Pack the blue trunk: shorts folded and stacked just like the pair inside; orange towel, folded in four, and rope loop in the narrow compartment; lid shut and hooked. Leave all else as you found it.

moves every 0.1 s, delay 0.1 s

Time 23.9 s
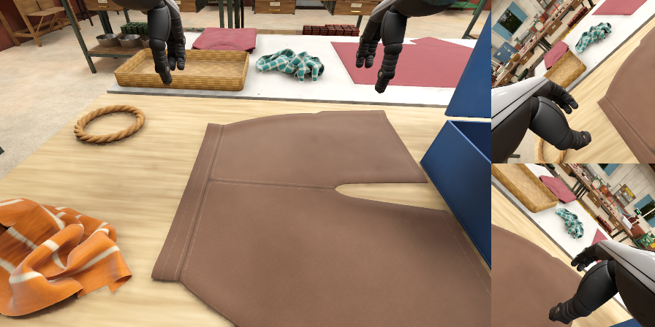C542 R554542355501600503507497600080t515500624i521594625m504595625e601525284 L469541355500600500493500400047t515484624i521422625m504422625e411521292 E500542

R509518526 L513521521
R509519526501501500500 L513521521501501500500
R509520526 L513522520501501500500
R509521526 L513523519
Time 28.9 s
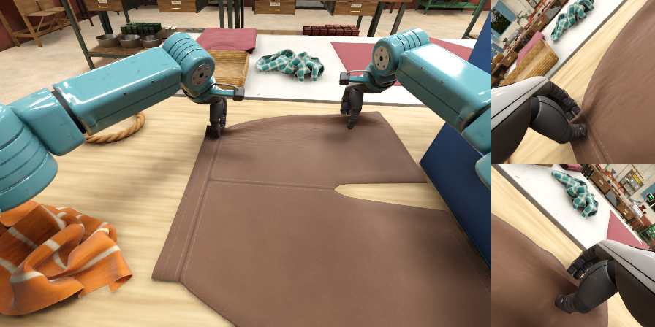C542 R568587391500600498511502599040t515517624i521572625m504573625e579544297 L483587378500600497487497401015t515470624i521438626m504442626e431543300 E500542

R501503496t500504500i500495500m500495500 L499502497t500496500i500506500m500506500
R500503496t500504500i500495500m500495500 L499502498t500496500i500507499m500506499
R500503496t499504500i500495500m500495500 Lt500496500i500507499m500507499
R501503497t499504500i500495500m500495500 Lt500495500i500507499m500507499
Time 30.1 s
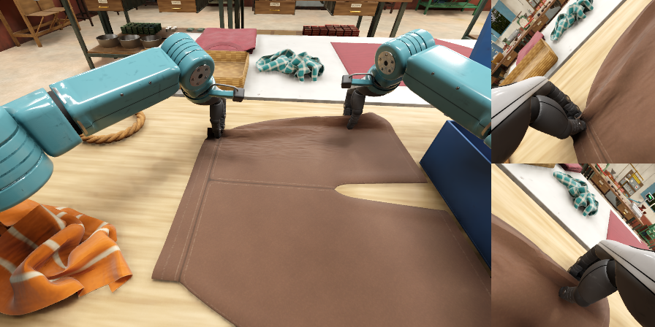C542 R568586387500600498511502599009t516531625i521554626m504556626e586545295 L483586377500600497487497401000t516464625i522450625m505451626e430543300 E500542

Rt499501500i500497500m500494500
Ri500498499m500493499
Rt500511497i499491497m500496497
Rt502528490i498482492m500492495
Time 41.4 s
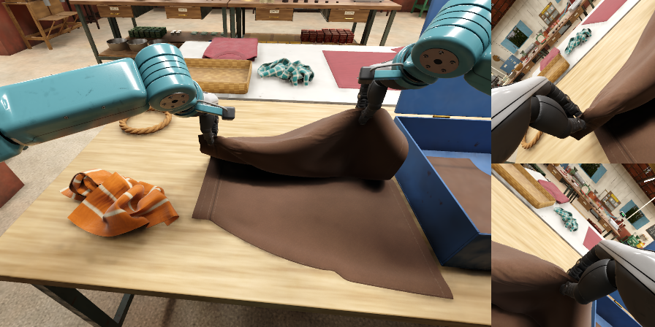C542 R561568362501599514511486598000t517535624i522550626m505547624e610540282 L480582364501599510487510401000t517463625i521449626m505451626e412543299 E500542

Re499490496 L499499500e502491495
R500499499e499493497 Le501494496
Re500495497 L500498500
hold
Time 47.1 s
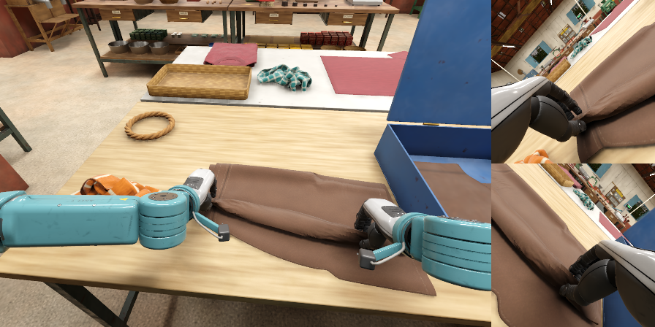C542 R559611317501599510511490599028t516526625i521569628m504570626e625556262 L478613344504595532488532406027t516473625i522430627m503432626e401564291 E500542

R500496497t500492499m500509499 L499497498498500500500t500508498i500494499
R500496497498500500500 L499497498
R500496498498500500500t500501500i500501500 L500496498498500500500t500499500
R500495499498500500500 L500495498
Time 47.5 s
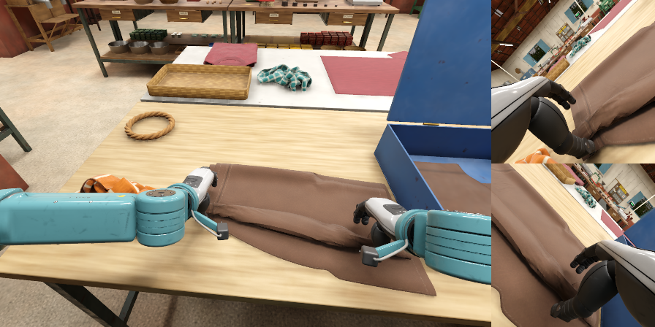C542 R559610316501600507511493599071t515504624i521590625m504589625e625555262 L477612343504595530488531406071t515496624i521410625m504411625e401563291 E500542

R500494498i500499500 L500494498498500500500e500492502
R500494498498500501500 L499494498
R500494498 L500494498498500501500
R500493498498500500500 L500494498
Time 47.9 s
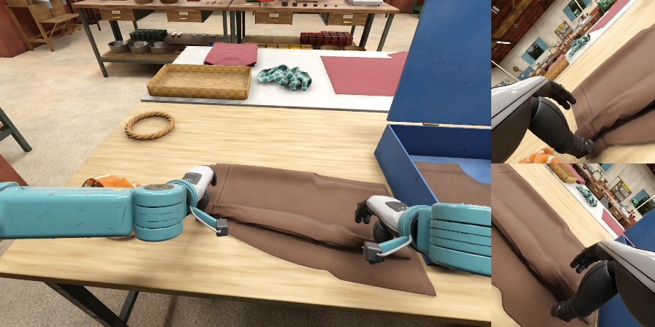C542 R559608315501600504511496599070t515504624i521589625m504589625e625554262 L477610342504596528488528405070t515496624i521410625m504411625e400561292 E500542

R500492498498500500500 L500493498498500500500
R499492499498500500500 L499493498
R499492499498500500500 L499492499498500500500
R500492499 L500493499
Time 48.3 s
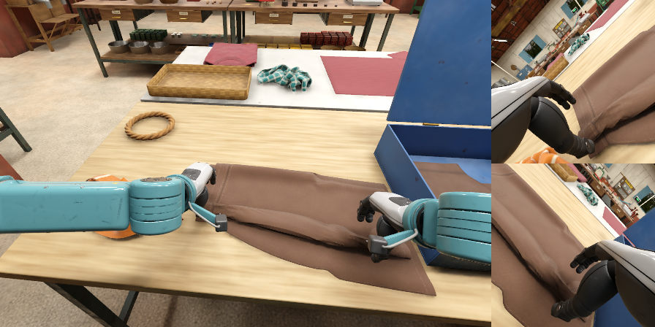C542 R559605314500600501511499599070t515504624i521589625m504589625e625553263 L477607341503597526488526404070t515496624i521410625m504411625e400559292 E500542

R500494499 L500495499
R500498499
hold
hold
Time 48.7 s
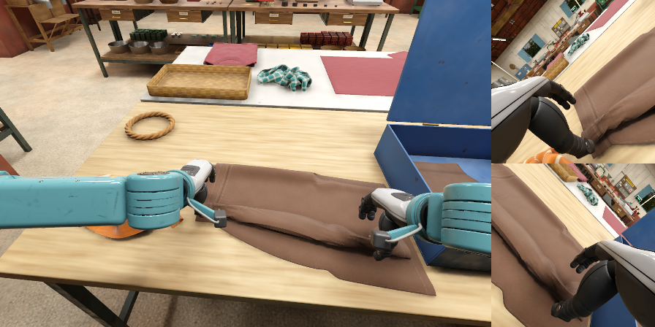C542 R559602314500600500511500599070t515504624i521589625m504589625e625552263 L477605340503597524488525404070t515496624i521410625m504411625e400558292 E500542

hold
R500496501 L498496501499501500500
R500491503500501500500 L496492503498502500500
R499485506500502500500 L492486505498503501500
R499481508500502500500 L489482506498503501500
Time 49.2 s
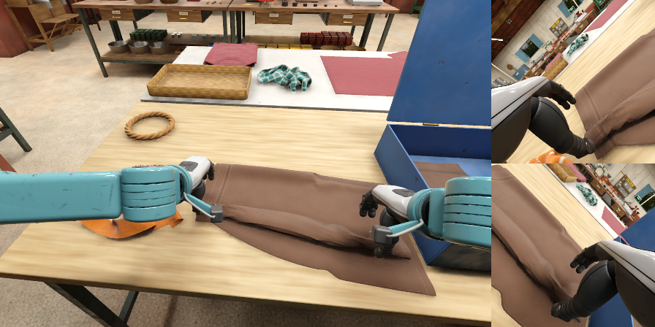C542 R559600314500600500512500599070t515504624i521589625m504589625e625551263 L476603341503597523486523404070t515496624i521410625m504411625e399557292 E500542

R499476510499502500500 L487477508497503501500
R499473511500503500500 L486475509496504501500e488479495
R498472511500503500500e495486510 L486474509496505501500e488478494
R499472511500503500500 L485473509496505500500
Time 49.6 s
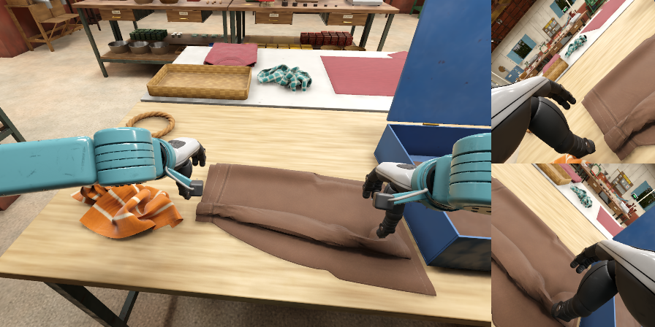C542 R558590319500600500516500599070t515504624i521589625m504589625e623548267 L470593344503598518480518404070t515496624i521410625m504411625e394550290 E500542

R499471511500502500500 L485473509496504500500
R499472510500502500500 L485475509496504501500
R499474510500503500500 L487476508496504501500
R499478509 L489479507497504501500
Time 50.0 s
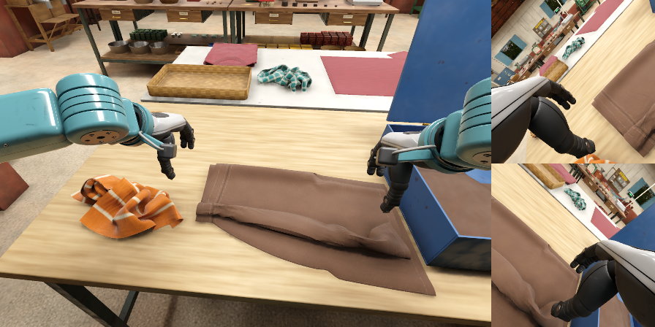C542 R558578323500600500519500598070t515504624i521589625m504589625e621543271 L464582348503599512474512404070t515496624i521410625m504411625e390543287 E500542

R499483507500502500500 L491484505498503501500
R499488504 L494490504498502500500
R500494502 L497495502
hold
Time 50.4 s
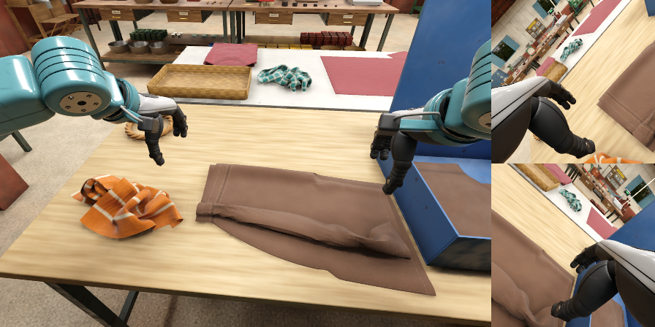C542 R557571326500600500522500598070t515504624i521589625m504589625e619540274 L461576350503600508470509405070t515496624i521410625m504411625e389540286 E500542

hold
hold
R502502501498500500500t500498500i500502500m500502500 L506500500498499501500t500502500i500498500m500498500
R504503503496499500500t500493500i500507500m500508500 L514501500496499502500t500508500i500493500m500492500
R507506504494499501500t500487500i500513500m500513500 L524503500493499502500t500513500i500491501m500487500
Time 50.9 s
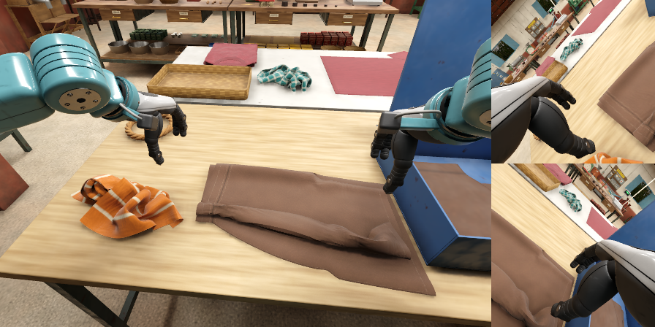C542 R558571326500600499521501598070t515504624i521589625m504589625e619540274 L462576350503600507471508405071t515496624i521410625m504410625e390539287 E500542

R509508505492498502500t500486499i500511500m500514500 L531505500491498502500t500514499i500487499m500486500e530493521
R511511505490498502500i500507500 L536507499489497502500e536491522
R512514505489498502500i500504499m500505500 L538509498488497503500e541495522
R511516504488498502500 L536512498487497503500e541500519
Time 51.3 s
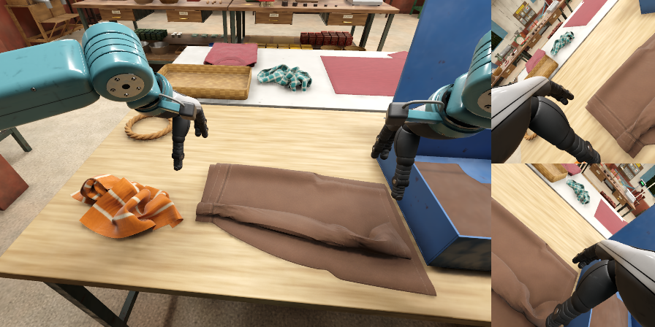C542 R561574327498599488519513597096t515489623i521603625m504605625e619541273 L474578349500600495473495404096t515511623i521396625m504395626e402536295 E500542

R510518504488497502500 L534515497487497503500i500499500e541502516
R509520504488497502500 L530516497487497503500
R508521503488498502500 L527517496487498503500
R507522502488498501500 L523519496487498503500
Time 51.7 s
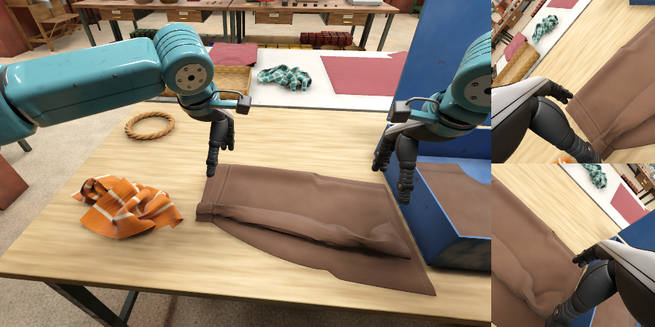C542 R566582328496595470515530594096t515488623i521603625m504606626e619543273 L488584347495597476478475406096t515512623i521394624m504394625e419537302 E500542

R506522502489497501500 L519520496488497503500
R506523501490498502500e496505505 L515521495489497503500
R505524500491499502500e498505502 L511521493491498502500
R504525497495499501500 L508524490495499501500
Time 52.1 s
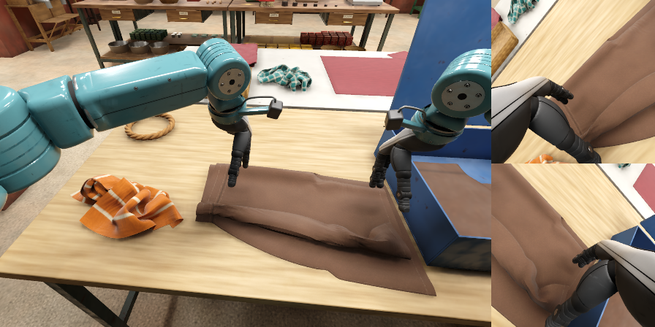C542 R568591328495589454511546588096t515488623i521603625m504606626e618546275 L496592344492590458483457411096t515512623i521395625m504394625e433541304 E500542

R502527494 L506526488
R502527491 L505528487
R501525490 L503526488500500500500
R501520492 L501520490
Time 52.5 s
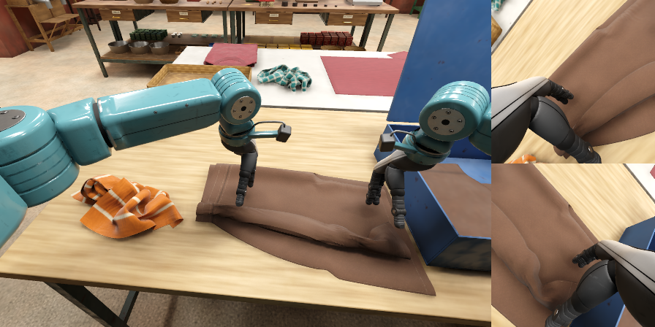C542 R569602326494587450509550586096t515488623i521603625m504606626e618550274 L499603339492588454484453413096t515512623i521395625m504394625e435547304 E500542

R500514494 L500514492
R500507497 L500507496
hold
L500500500
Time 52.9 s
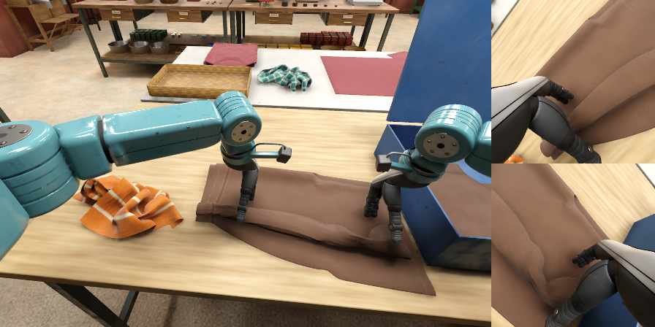C542 R570608323494587450509550586096t515488623i521603625m504606626e619552272 L499609336492588454484453413096t515512623i521395625m504394625e434550304 E500542

hold
hold
R500500498 L500501498
R500500496 L500501495
R499500493499500500500 L499501492e496497500
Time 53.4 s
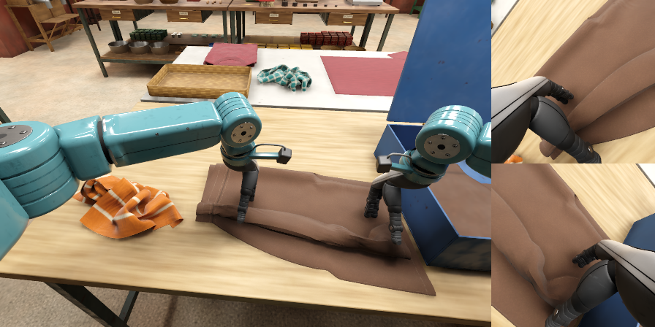C542 R570608323494587451509550586096t515488623i521603625m504606626e620552271 L499609335492588454484453413096t515512623i521395625m504394625e433550304 E500542

R499500491 L498500490
R499501489498500500500 L498500488
R499501487 L499500486
R499500487498500500500 L499501486
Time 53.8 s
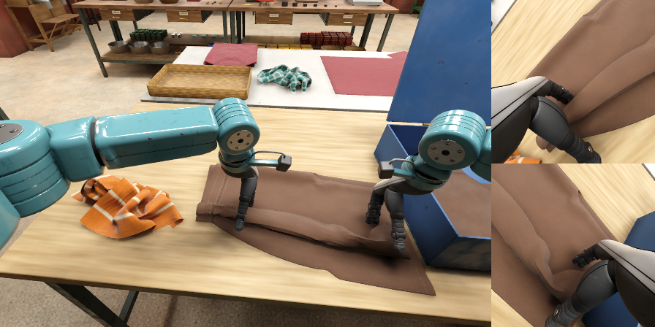C542 R569609319494586449509551585096t515488623i521603625m504606626e621552270 L499609331492588454484453413096t515512623i521395625m504394625e431550304 E500542

R498499487 L498501487
R498500487498500500500 L498500488
R499500486498500500500 L499500489
R499500486498500500500 L499500489499500500500
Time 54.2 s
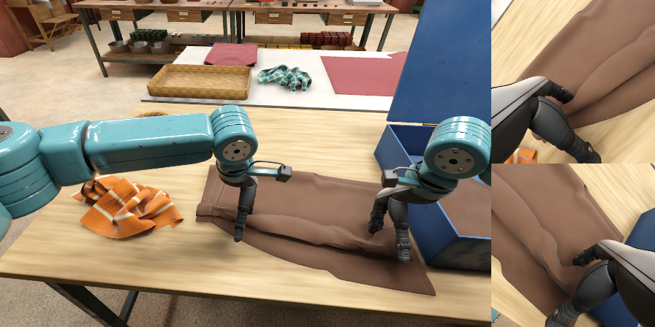C542 R569609313494585447509553584096t515488623i521603625m504606626e622552268 L498610325492588454484453413096t515512623i521395625m504394625e428550303 E500542

R499499487498500500500 L499500489498500501500
R499499487497500501500 L499499490
R499499486497500501500 L499499490
R499499486497500500500 L499499491499500500500
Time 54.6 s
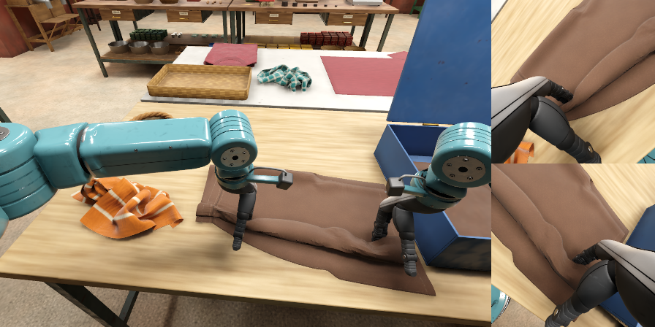C542 R568608307494583444509556582096t515488623i521603625m504606626e624552265 L497609321491588453485452414096t515512623i521395625m504394625e427551303 E500542

R498498487497500500500 L499499491
R499498488 L499499493499500500500
R500499489498500500500 L499499494499500500500
R500499492498500500500 L499499495
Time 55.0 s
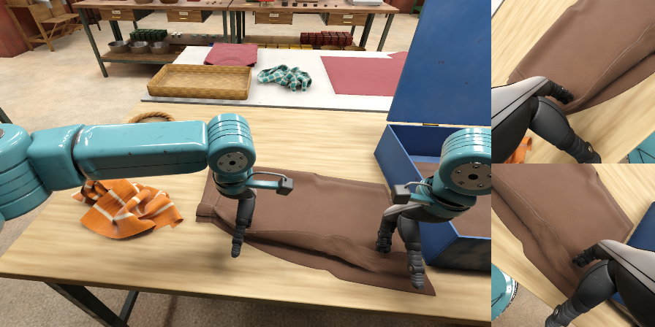C542 R568608301494581441509559580096t515488623i521603625m504606626e625551263 L497609317491587451485451414096t515512623i521395625m504394625e425551303 E500542

R499499495
L500500499
R500500499
hold
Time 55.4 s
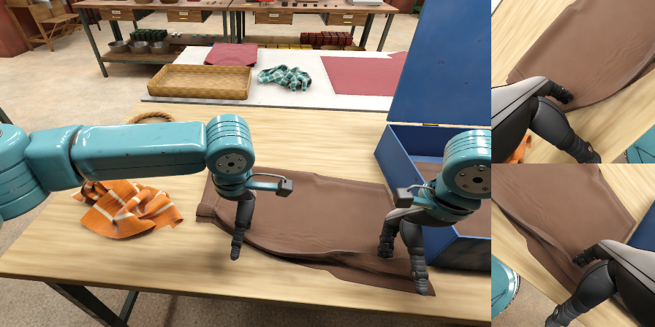C542 R567607300494580440509560580096t515488623i521603625m504606626e625551262 L497609316491587451484450415096t515512623i521395625m504394625e425551303 E500542

hold
R500500498499500500500 L500500499
R500500495 L500500497499500500500
R499499492498500501500 L499500496
R499499490497500501500 L499499495
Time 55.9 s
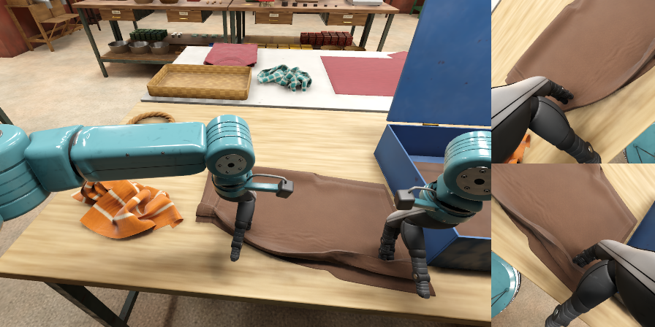C542 R567607298494579440509561579096t515488623i521603625m504606626e625551262 L497609316491586451484450415096t515512623i521395625m504394625e425551303 E500542

R499498488496500500500 L499498493
R499498486496500500500 L499498492499500500500e499496501
R499498485496500500500e502496497 L499498492
R499498484496500501500 L499498492
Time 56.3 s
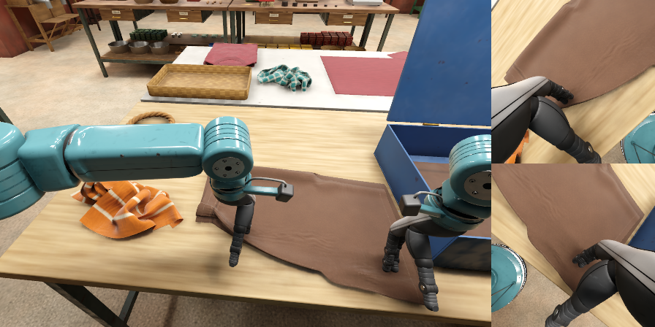C542 R567606293493576435509565575096t515488623i521603625m504606626e626551261 L496608313491586450485449415096t515512623i521395625m504394625e424550303 E500542

R498497484496500501500 L499497491499500501500
R498498483496500500500 L499498491
R498497484496500500500 L499497491499500500500
R498497485496500500500 L498496492499500500500
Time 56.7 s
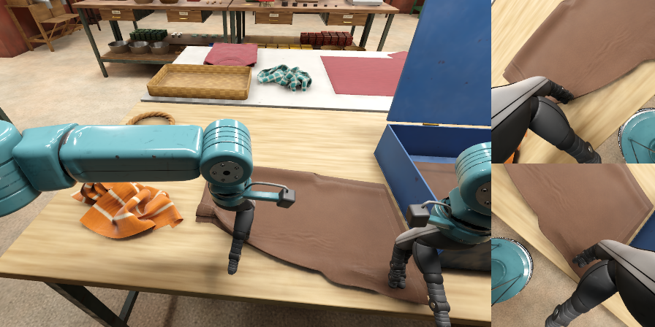C542 R566605286493572431508569572096t515488623i521603625m504606626e627550258 L496607309490586449485448416096t515512623i521395625m504394625e424549303 E500542

R499495489497500500500 L497495493
R499493493 L497494495
R499490497499500501500 L496491496501500500500
R499487498 L495488496
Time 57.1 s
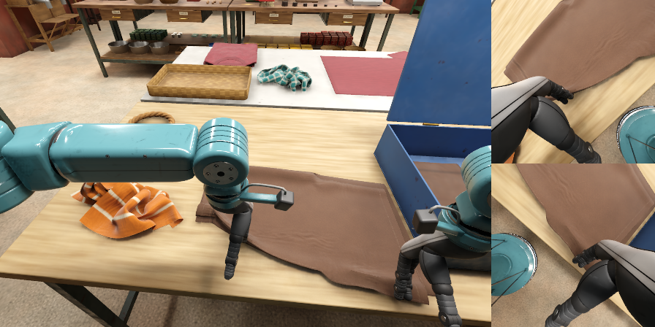C542 R565602281492570429508572569096t515488623i521603625m504606626e628549257 L495605306490585449485448416096t515512623i521395625m504394625e422549302 E500542

R499485499 L495487497501500500500
R499486499 L495488498501500500500
R499489500 L496490499501500499500
R499492500 L497493500
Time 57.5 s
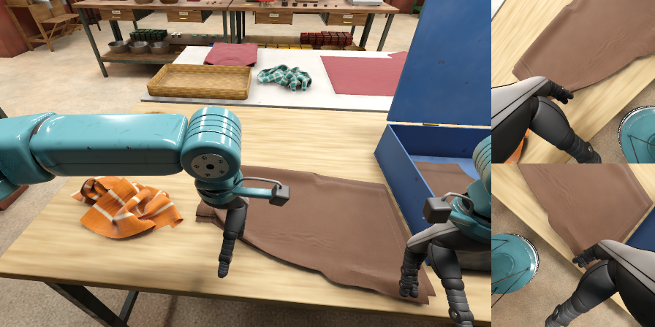C542 R565597281492570429507572569096t515488623i521603625m504606626e628548257 L493600305491586450485450415096t515512623i521395625m504394625e420546302 E500542

R500495500 L498496500
L499499500
hold
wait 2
R499498503501501499500t500502501i500499501m500497500 L498498503502501500500t500493501i500503501m500502500
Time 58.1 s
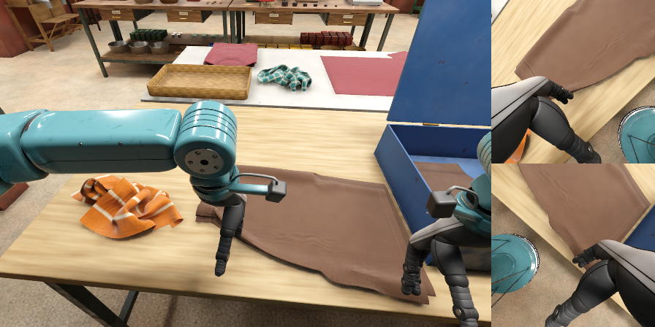C542 R565595281492570429507572569096t515488623i521603625m504606626e628547257 L492598305491586451484450415096t515512623i521395625m504394625e419545302 E500542

R497496507503501499500t500507501i500493500m500492500 L495495507503502500500t500488501i500509501m500508500
R495492512505502499500t500511501i500489500m500489500 L491492512504503499500t500485501i500512501m500512500
R494489515507502499500t500513501i500489500m500488500 L488490516505504498500t500494500i500510499m500512500
R493487518509503498500i500496500m500495500 L485487520507504497500t500495500i500502499m500505500
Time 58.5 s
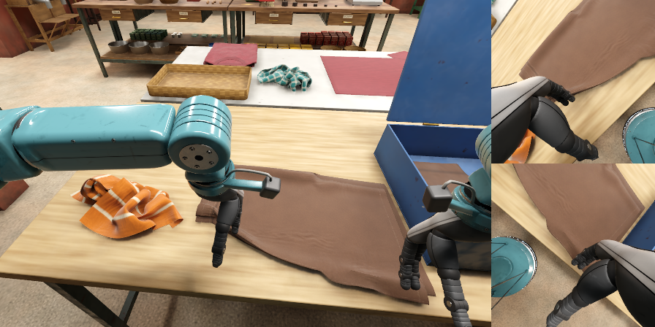C542 R564593284491572431509569572089t515494624i521595626m504599625e627547259 L490596308490588454482453414082t515501624i521405626m504402625e416544301 E500542

R492486521510503498500i500497500m500495500 L483485522508505497500i500503500m500505500
R491485522510503498500t500498499i500499500m500499500 L482485523508506498500t500494500i500502500m500501500
R492485522510504498500t500504501i500492500m500494500 L483485523508506498500t500491500i500505500m500502500
R492486522510504498500t500499500i500499500m500498500e492491513 L483485523508505498500t500499500i500501500
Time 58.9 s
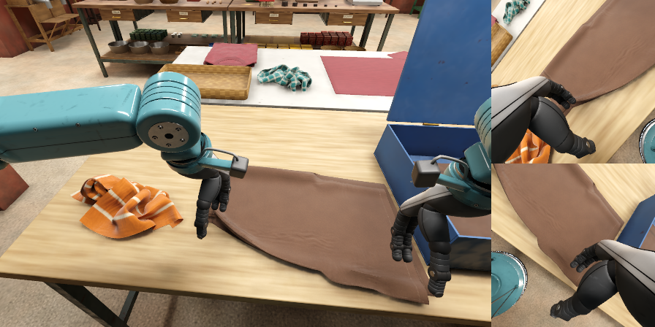C542 R561588293491581442514558580073t515503625i521590625m504592625e625545265 L483591317491593464474463411071t515495624i521410625m504409625e409541298 E500542

R491485522510504498500t500500499i500501500 L482486523508505497500t500503500m500502500
R491485522510503498500t500498499 L482486523508506497500t500505500
R491486522510503498500t500500499 L482485523508506497500e483494490
R491486521510504498500t500507500i500494500m500497499 L483485523508505498500
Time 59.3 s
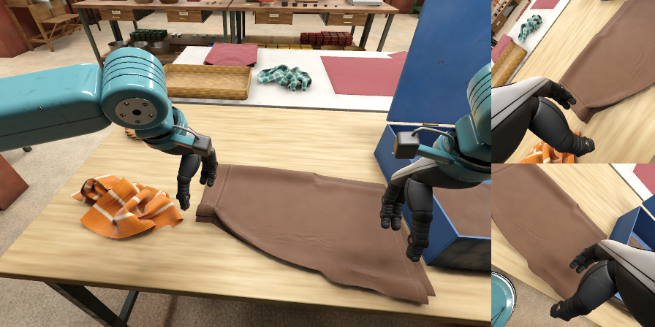C542 R557582302491589455521546586071t515503625i521588626m504589625e621542270 L476585328492597476465475410069t515494624i521411625m504410625e401540295 E500542

R492486521510504498500t501518500i500488500m500493499 L483486522507505498500
R493487519510503498500t500499500i500502500m500501500 L484487520507505498500
R493489517508502498500 L486489518506504498500
R494491513506502499500 L490492514505503498500
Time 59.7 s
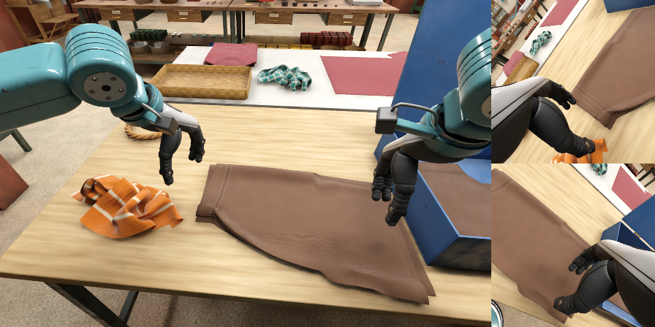C542 R554576312492595469526532591055t516514625i521581626m504585625e617539276 L469579337494599487458486410069t515495624i521411625m504411625e395538291 E500542

R496494509504502499500m500501500 L492494510503502499500
R498497504t500499500
R500499501501500500500 L499499501501501500500
hold
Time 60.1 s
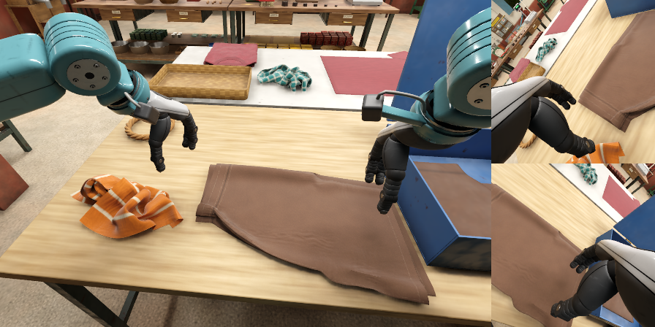C542 R552573316493596475529526592070t515504625i521589626m504589625e615538278 L466576342496600492455491411069t515495624i521411625m504411625e393538289 E500542

hold
hold
L502501501498498500500t500506500i500494500m500495500
L504502501497497501500t500511500i500489500m500489500
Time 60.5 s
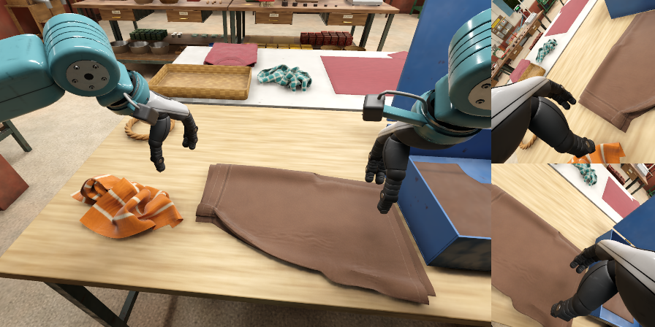C542 R552573316492597475529526592070t515504625i521589626m504589625e615538278 L466576342496600492454491412070t515496624i521411626m504411625e393538289 E500542

L507503502495495502500t500515499i500488500m500484500
L509506502493494502500t500511498i500491499
L510509503491493503500i500494499
L510512503490492503500
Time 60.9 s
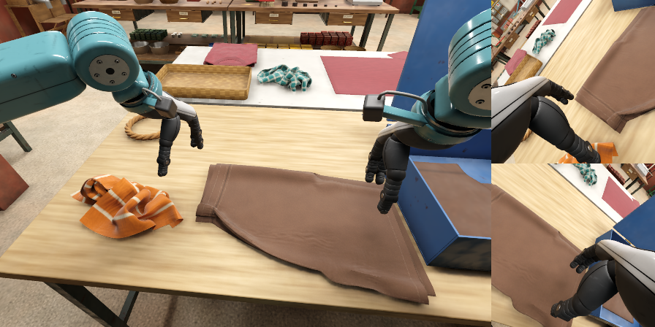C542 R552573316492597475529526592070t515504625i521589626m504589625e615538278 L469578343494598483461482409096t515511623i521397625m504395626e398538293 E500542

L510515503490491503500
L509518502490491503500
L508520502490491503500
L507520502490491503500
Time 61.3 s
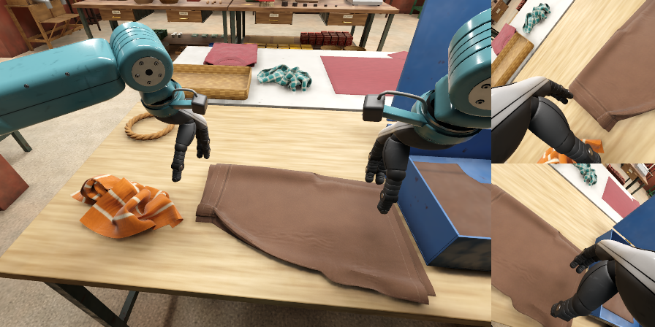C542 R552573316492597475529526592070t515504625i521589626m504589625e615538278 L472585343493594468474467409096t515512623i521394624m504394626e407539297 E500542

L506521502490492503500
L505523501491492503500e518506507
L504526499494495502500e511508504
L503527497e503511501
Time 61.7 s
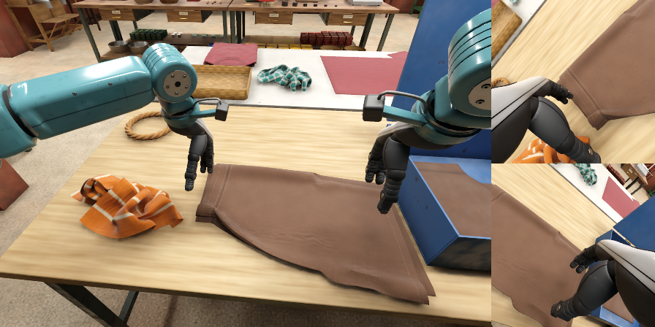C542 R552573316492597475529526592070t515504625i521589626m504589625e615538278 L475594343493589454486454412096t515512623i521394624m504394626e415542301 E500542

L502529495
L501527494
L501522494
L500515496
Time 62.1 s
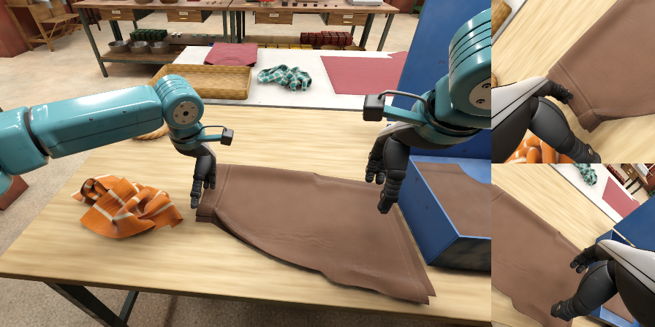C542 R552573316492597475529526592070t515504625i521589626m504589625e615538278 L476605341493588453487453413096t515512623i521394624m504394626e415547301 E500542

L500508498
L500503500
hold
hold
